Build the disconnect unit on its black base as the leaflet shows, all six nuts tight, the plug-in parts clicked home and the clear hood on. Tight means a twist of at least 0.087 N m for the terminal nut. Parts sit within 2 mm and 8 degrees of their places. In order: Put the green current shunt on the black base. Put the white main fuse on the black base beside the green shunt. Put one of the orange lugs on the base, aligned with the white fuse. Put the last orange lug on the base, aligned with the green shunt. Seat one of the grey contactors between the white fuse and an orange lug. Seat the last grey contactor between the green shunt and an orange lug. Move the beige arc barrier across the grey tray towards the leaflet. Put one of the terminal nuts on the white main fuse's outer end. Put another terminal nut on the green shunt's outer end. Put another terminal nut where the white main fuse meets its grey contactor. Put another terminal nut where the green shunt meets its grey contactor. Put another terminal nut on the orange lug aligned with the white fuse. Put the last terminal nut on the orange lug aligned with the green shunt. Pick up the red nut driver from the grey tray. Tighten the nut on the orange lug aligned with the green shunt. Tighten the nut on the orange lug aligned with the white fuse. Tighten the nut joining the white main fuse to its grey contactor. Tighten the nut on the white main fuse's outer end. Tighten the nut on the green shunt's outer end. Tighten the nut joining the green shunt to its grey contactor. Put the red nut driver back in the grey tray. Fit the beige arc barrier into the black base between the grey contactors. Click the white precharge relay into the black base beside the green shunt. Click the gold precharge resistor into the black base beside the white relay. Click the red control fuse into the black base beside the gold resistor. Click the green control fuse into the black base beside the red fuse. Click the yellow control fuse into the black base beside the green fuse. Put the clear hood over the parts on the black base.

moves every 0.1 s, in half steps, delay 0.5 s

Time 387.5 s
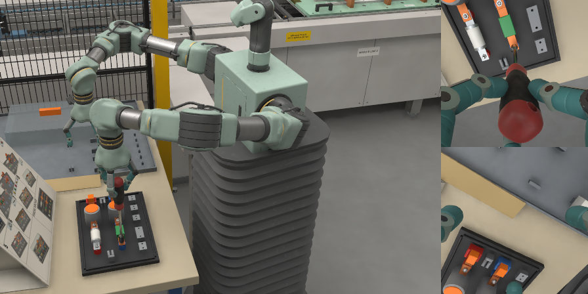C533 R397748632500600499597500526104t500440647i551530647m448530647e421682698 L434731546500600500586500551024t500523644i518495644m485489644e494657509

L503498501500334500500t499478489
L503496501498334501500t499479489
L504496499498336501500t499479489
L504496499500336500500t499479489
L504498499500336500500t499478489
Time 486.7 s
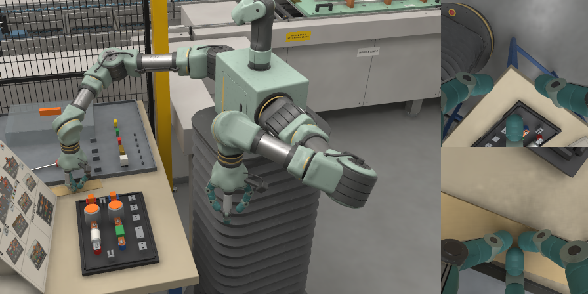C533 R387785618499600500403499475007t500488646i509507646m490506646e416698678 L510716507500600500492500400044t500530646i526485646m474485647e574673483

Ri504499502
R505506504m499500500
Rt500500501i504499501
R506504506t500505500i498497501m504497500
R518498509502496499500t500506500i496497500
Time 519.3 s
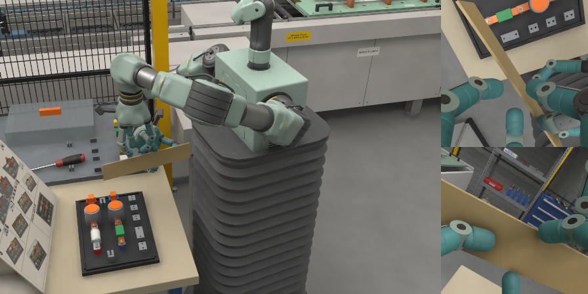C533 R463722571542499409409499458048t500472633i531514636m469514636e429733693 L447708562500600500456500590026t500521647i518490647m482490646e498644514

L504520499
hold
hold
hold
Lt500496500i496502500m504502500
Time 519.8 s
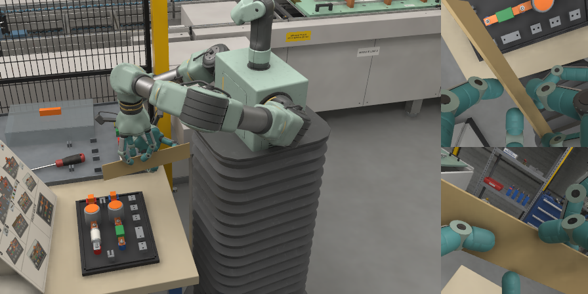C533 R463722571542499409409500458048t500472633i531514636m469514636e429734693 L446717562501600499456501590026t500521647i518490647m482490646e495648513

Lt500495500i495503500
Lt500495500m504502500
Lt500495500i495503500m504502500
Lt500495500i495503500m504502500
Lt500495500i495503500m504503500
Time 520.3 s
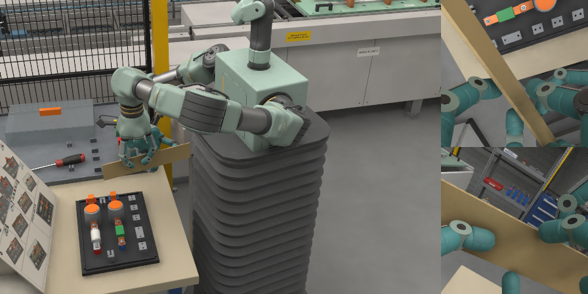C533 R463722571542499409409499458048t500472633i531514636m469514636e429733693 L447718562501600499456502590025t500520647i517490647m482490647e495649513

Lt500495500i495503500m505503500
Lt500495500i495503500m505503500
Lt500500499i499501499m505503499
Lm506504499
Lt500493497i492505496m506504497
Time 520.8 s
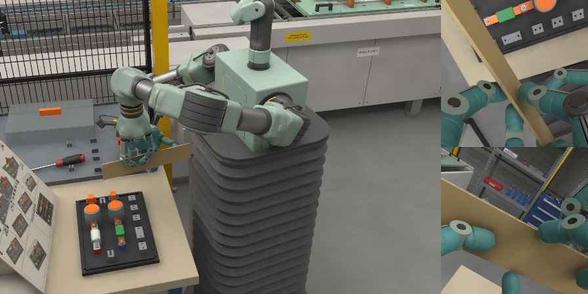C533 R463722571542499409409499458048t500472633i531514636m469514636e429733693 L447718562501600499456502590010t500513647i511494647m488493647e495649513

Lt500483493i482511489m516510489
Lt500476486i473516479m524515479
Lt500475484i472517475m527517475
Li472518476m527517476
Lm526516477
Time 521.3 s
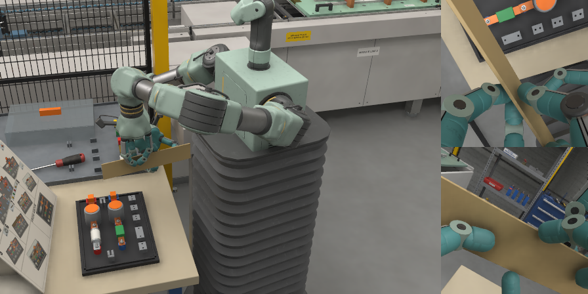C533 R463722571542499409409499458047t500472633i531514636m469514636e429733693 L447718562501600499456502590003t500512647i508495647m493496647e495649513

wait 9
Rm510498496
Rt500499502i493499499m507499499
Rt500491510i500503506m500503506
Rt500485512i508508510m492508510
Rt500484510i507508508m493508508 Li473517476
Rt500488505i508507506m492507506
Rt500492501i504504502m496503502
Rt500494499i503502501
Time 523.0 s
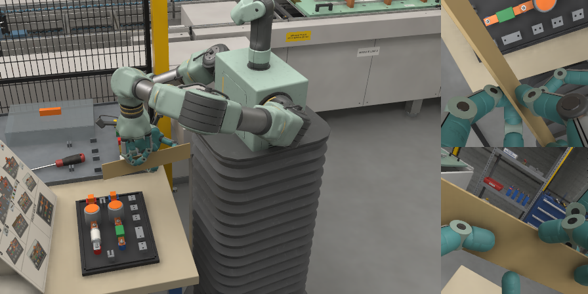C533 R463722571542499409409499458048t500472634i531514636m469514636e429734693 L447718562501600499456501590000t500509647i505496646m495496646e495649513

Rt500499498
hold
Rt500502501
R497498517
R485498542
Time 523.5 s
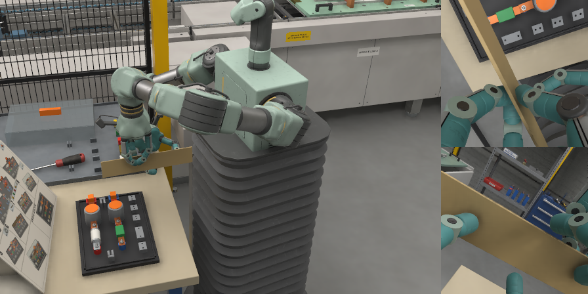C533 R463722571542499409409499458077t500452646i540523647m460523646e429734693 L447718562501600499456502590000t500509647i505496646m495495646e495649513

R466500576507500503500
R450504601514500507500t500498500i502501500m498501500
R436510613533500517500t500490500i509505500m491505500
R427518617550498524500t500488500i511506500m489507500 L501498502500498500500
R421522611564498531500 L493510497500486500500
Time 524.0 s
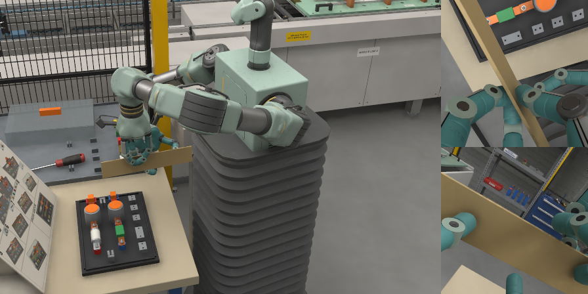C533 R462722573542499409409500458078t500453646i541523646m460523646e430734695 L447718562501600499456501590000t500509647i505496646m495495646e495649513

R417526609574500535500i505503500m495503500 L482528495501466502500
R414528606579500536500 L472546490501448502500
R414530606581502537500 L464556490501438502500
R414530606581502537500 L462560490500434500500
R416530607581500537500 L461562492501432502500
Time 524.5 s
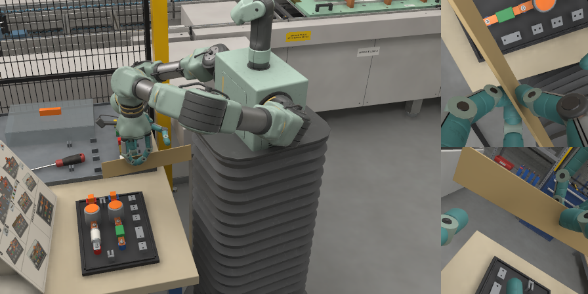C533 R451724592542519411410499457097t500443646i549528647m451528647e434726711 L447718562501600499455502590000t500509647i505496646m495495646e495649513

R416530607581500537500e478422478 L461562492499430503500
R417532606582500536500e474426469 L463562491499430503500
R419532602581500537500 L463562491499430503500
R424532595578500537500 L463562491501432502500
R434526581567500532500 L463562491501432502500
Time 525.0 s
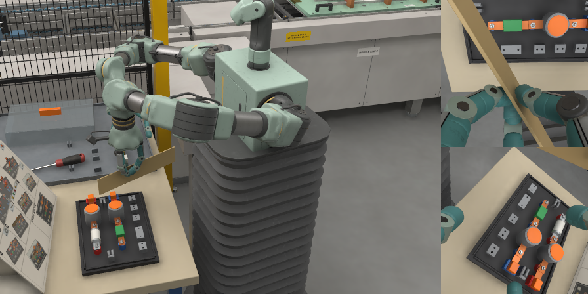C533 R434732613530569435410499457103t500441646i552530647m448530647e432704719 L440727561501600499427501569000t500509647i505496646m495495646e491655513

R448520566554500526500 L460564491501432502500
R467514544536500517500 L461568492500432500500
L461572492500432500500
R496502508 L467580493500440500500
R500498500504500502500 L476592492499452503500
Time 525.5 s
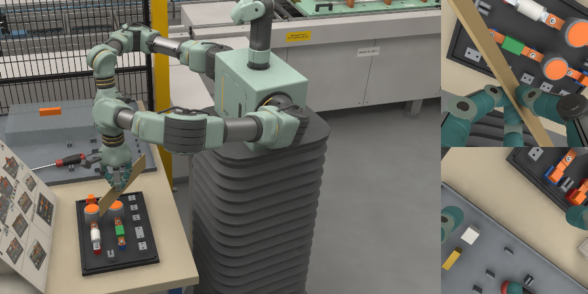C533 R416740635510597480410500457103t500441646i552530647m448530647e429690716 L432740559500600500404500528000t500509647i505496646m495495646e485664514

L487592495499470503500
L495584496
L502556499
L503530501
hold
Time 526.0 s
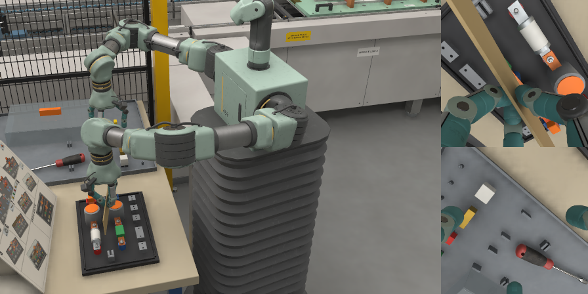C533 R410743643501600499410500457103t500441646i552530647m448530647e427685712 L423756558501600500402501480000t500509647i505496646m495495646e478678518

hold
hold
hold
hold
L503498498
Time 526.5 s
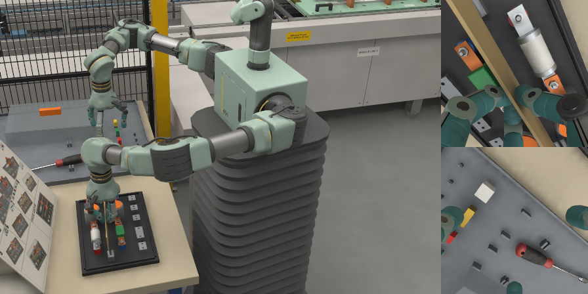C533 R410743643500600500410500457103t500441646i552530647m448530647e426685711 L422768558500600500404500474000t500509647i505496646m495495646e477686518

R505498497 L503496498
R507498496
L503496498
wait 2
L505498497501496502500
L506500498502492503500
L508504497502490503500
L506506498502490503500
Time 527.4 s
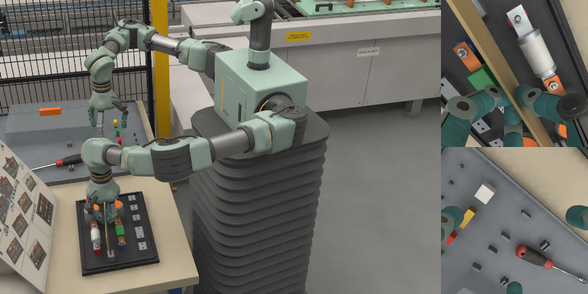C533 R410743643500600500410500457103t500441646i552530647m448530647e426685711 L422768557500600500403500474000t500509647i505496646m495495646e477686518

L506508498
L504508499
L504506499
hold
hold
hold
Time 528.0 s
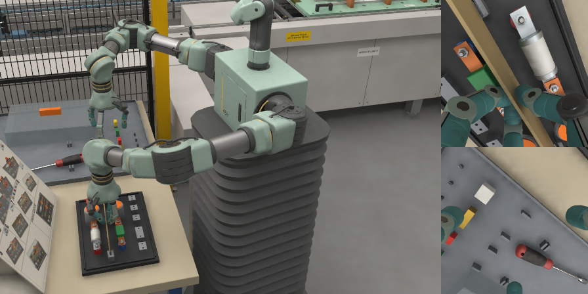C533 R410743643500600500410500457103t500441646i552530647m448530647e426685711 L423769557498600501405498469000t500509647i505496646m495495646e478687517

hold
L503498501
L501500502499500503500
L501504502
L503506501
L503510498
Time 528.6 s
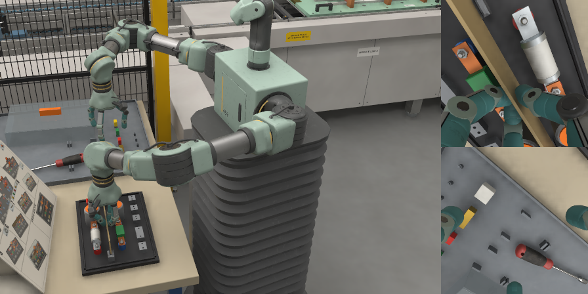C533 R410743643500600500410500457103t500441646i552530647m448530647e426685711 L423770557498600501405498468000t500509647i505496646m495495646e478688517

L503510498
L503510498
L503510501
L503510501
L503510501
L503510498
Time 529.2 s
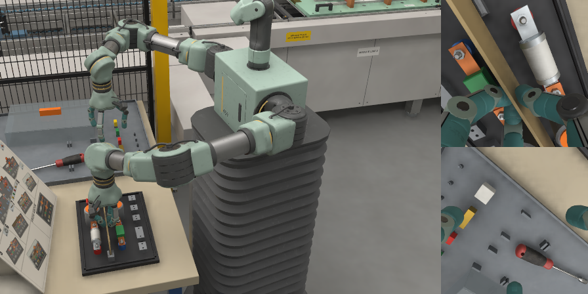C533 R410743643500600500410500457103t500441646i552530647m448530647e426685711 L423772557497600500405497468000t500509647i505496646m495495646e478689517

L503510498
L503512498
L503510498
hold
L503502501
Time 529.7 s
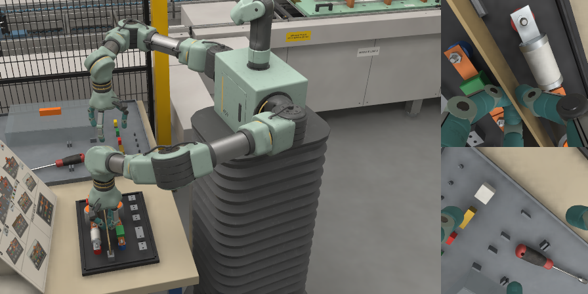C533 R410743643500600500410500457103t500441646i552530647m448530647e426685711 L422775557497600500405497468000t500509647i505496646m495495646e478691517

hold
hold
hold
Rt500498501i501501500m499501500
Rt500493502i506503501m494503501
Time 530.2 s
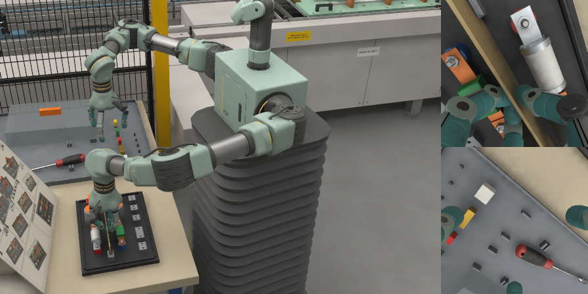C533 R410743643500600500410500457103t500441646i552530647m448530647e426685711 L422776557497600500405497468000t500508647i505496646m495495646e477692517

Rt500489502i512507501m487507501
Rt500480500i516509500m484509500
Rt500487499i513508499m487508499
Rt500491499
Rt500495499
Rt500498499
hold
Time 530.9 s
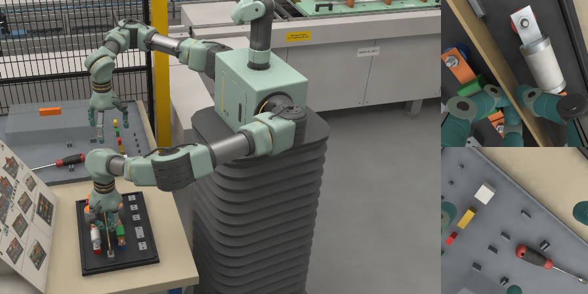C533 R410743643500600500410500457130t500428648i564537648m436537648e426685711 L422776557497600500405497468000t500508646i505496646m495495646e477692517

L502498499
hold
hold
hold
hold
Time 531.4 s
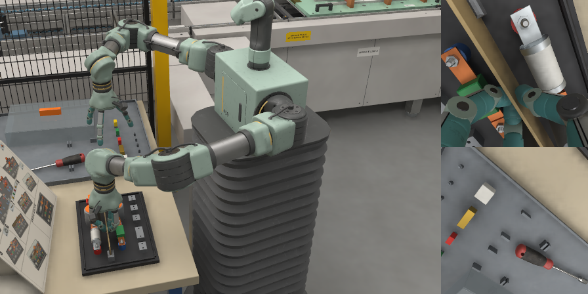C533 R410743643500600500410500457142t500418646i571541647m429541647e426685711 L422776557497600500405497468000t500508646i505496646m495495646e477692517

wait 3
Lt500483490i480513485m519512485
Lt500495498i494504497m506504497
Lt500501500i501500500m499500500
Lt500502500i502499500m498499500
Lt500503499i503499499m497499499
L504498499t500504499i504498499m496498499
Lt500505500i505498500m495498500
L504496499t500503500m495499500
R506500501500506500500t500506500i496497500m504497500 L504490499t500501500i503499501m497500501
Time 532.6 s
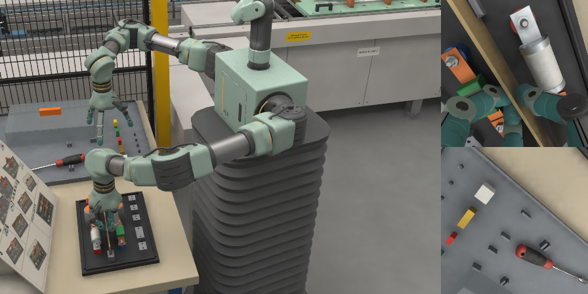C533 R410743643500600500410500457142t500418646i571541647m429541647e426685711 L422776557497600500405497468002t500510647i506495647m494494647e477692517

R511516505500534500500t500513500i490494500m510494500 L504468499i502500500
R517534510500568500500t500512500i490494500m510494500 L509440496500498500500
R523548516500594500500t500509500i491495500m509495500 L532412483500490500500
R525554519501606502500t500506500i490494500m510495500 L560398467502480499500t500505500i505497500m495498500
R527556518501610502500i490494500m510494500 L587400451502468499500t500513500i512493500m488493500
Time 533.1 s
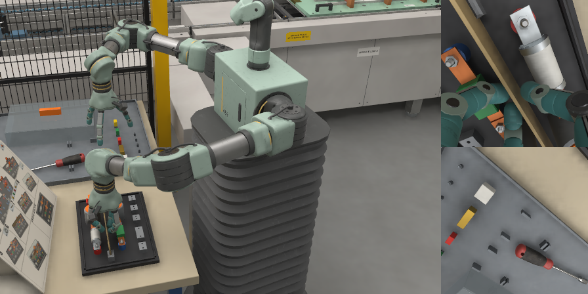C533 R410743643500600500410500457142t500418646i571541647m429541647e426685711 L422776557497600500405497468013t500516647i512492646m488492646e477692517

R527556518501612502500t500504500i490494500m509494500 L607408440502460499500t500516500i514492500m486492500
R528558517500612500500t500506500i490495500m509494500 L617418434501456497500
R527558518500612500500t500508500i490494500m510494500 L620424431501456497500
R525560519500610500500t500508500i490494500m510495500 L620426431502454496500
R525560519500610500500t500508500i490494500m510495500 L621428433502454496500
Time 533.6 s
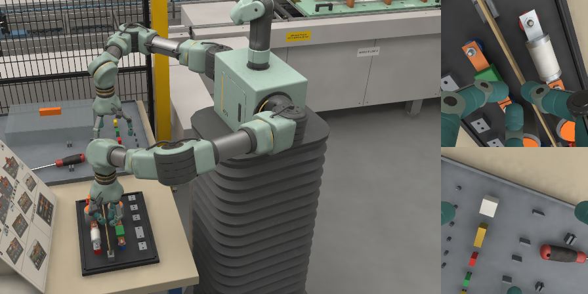C533 R413751645500600500400500505113t500435647i556532647m444532647e428692714 L427763555497600500407497463019t500518646i515491646m485491647e484682510

R524562518500604500500t500508500i490494500m510494500 L623426432502454496500
R522556514501590502500t500509500i489494500m510494500 L625428431501454497500
R516540509501562502500t500510500i490494500m510494500 L623428429501454497500
Rt500512500i495497500m505497500 L622428430501454497500
R504506502t500512500i497498500m505498500 L622428430501454497500
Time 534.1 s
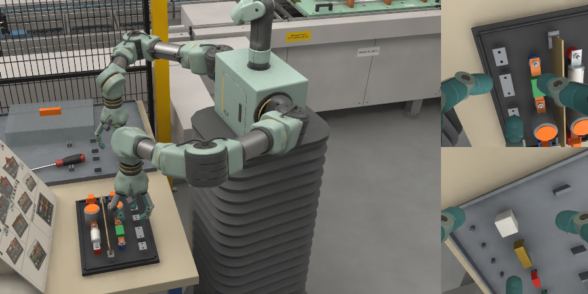C533 R418762649500600500431500572084t500444647i541524647m459524647e431701718 L449748542497600500422498437048t500532646i527484646m473484647e505672494

Rm501499500 L623428432501454497500
Rt500502499i494497498m507496498 L623428432501454497500
Rt500504500i499500500m501499500 L621428433501454497500e646500491
Rt500503499i497498499m504498499 L620430431501454497500e639512498
Rt500507499i494497498m506497498 L618436432501456497500
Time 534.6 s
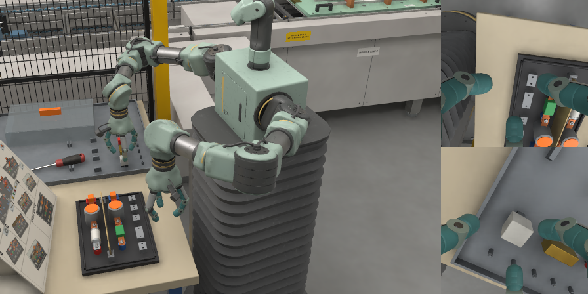C533 R421772651500600501473499596055t500460647i528516647m471517647e433707720 L473734528498600500445499416048t500532646i528484646m472484647e532667484

Rt500501500i500499500m500500499 L605454441501462497500
Rt500500501i503502501m497502501 L586474452501468497500
Rt500499501 L555490470
Rm497502501
L509496496498496497500
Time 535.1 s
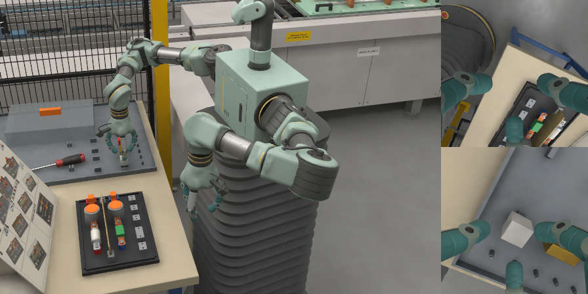C533 R421772651500600501473499596045t500467646i525515646m475514646e433707720 L494721516498600500471500404048t500532646i528484646m472484647e556668481

R501498502
L501496502
L501498502500500500500
hold
hold
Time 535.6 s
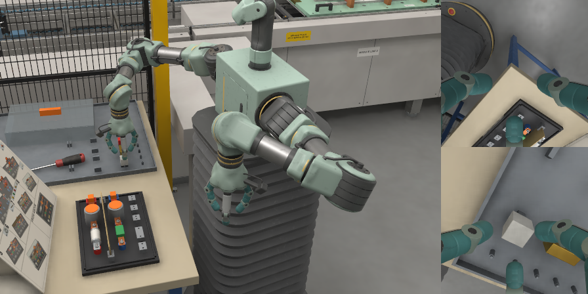C533 R421772651500600501473499596045t500469647i526515647m474515646e433707720 L510716507499600501490501400048t500532646i528484646m472484647e573675482

R502496503
hold
R501498504
hold
R501498502
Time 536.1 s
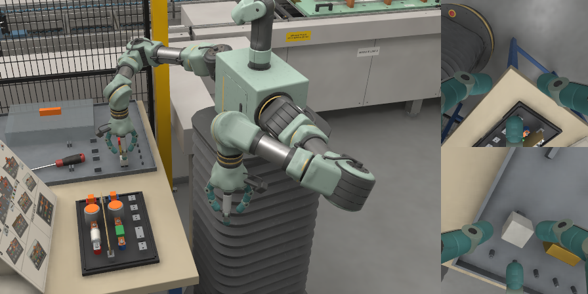C533 R421772651500600501473499596046t500469647i526515647m473516646e433707720 L510716507500600500491500400048t500532646i528484646m472484647e573675482

hold
hold
R503508501
R503524501497500499500
R503538501
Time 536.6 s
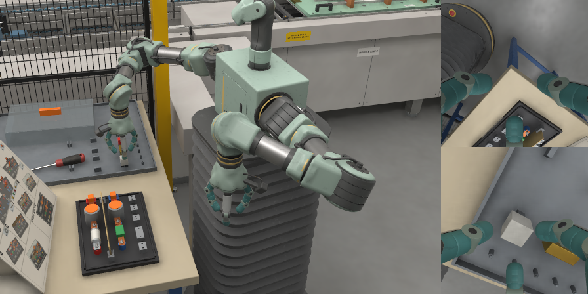C533 R421772651500600501473499596046t500469647i526515647m473516646e433707720 L510716507500600501491501400048t500532646i528484646m472484647e573675482

R503544501
R501536502
hold
hold
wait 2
Rt500505500i496497500m504497500
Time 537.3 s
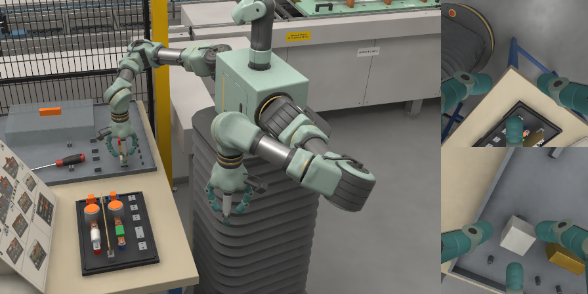C533 R421777651501600500473500596046t500469647i526516647m473516646e434710720 L510716507500600501491501400048t500532646i528484646m472484647e573675482

hold
Rt500505500i496497500
Rt500505500i495498500m504498500
Rt500505500i495498500m504498500
Rt500505500i495498500m504498500
Rt500505500i495497500m504498500
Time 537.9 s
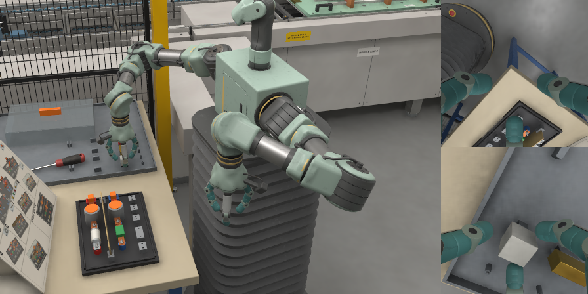C533 R421779651500600500473500596044t500470647i526515647m474515646e434710720 L510716507500600501491500400048t500532646i528484646m472484647e573675482

Rt500505500i500499500m500501500
Rt500505500m500501500
Rt500501500i497499499m502499499
Rt500506497i488494495m511494496
Rt500511494i481490490m518489491
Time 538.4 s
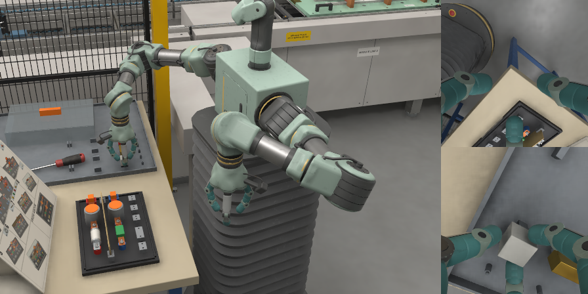C533 R421779651500600500473500596028t500479647i519511647m480512647e434710720 L510716507500600501491500400048t500532646i528484646m472484647e573675482

Rt500515492i477488487m522487488
Ri478489488
Rm522489488
Rm522490488
hold
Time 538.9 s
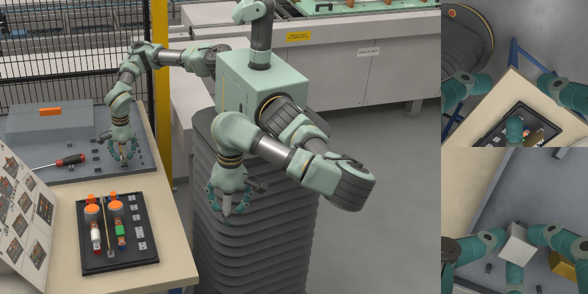C533 R421779651500600500473500596024t500483646i518510647m480511647e434710720 L510716507500600501491501400048t500532646i528484646m472484647e573675482

hold
R504470492
R508444480
R517432443
R526438406
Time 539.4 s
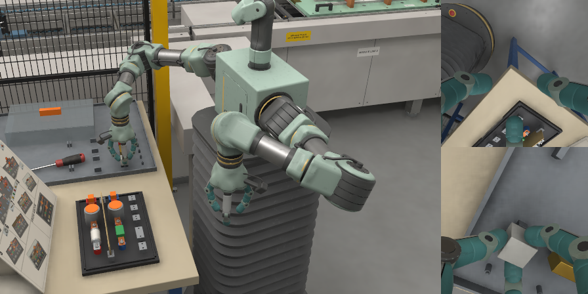C533 R421779651500600500473500596021t500484646i517509646m481510646e434710720 L510716507500600500491500400048t500532646i528484646m472484647e573675482

R536458375 L503498501
R539472358
R542482354
R543486353
R543488353
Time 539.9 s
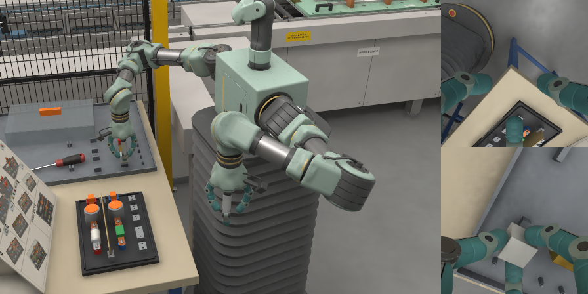C533 R422772647500600499473501596021t500485646i517509646m481510646e430708715 L510716507500600500491500400048t500532646i528484646m472484647e573675482

R543490353i478491488m522490488e478516334
R542490354501498502500e488512335
R542490354
R542488354
R542488354
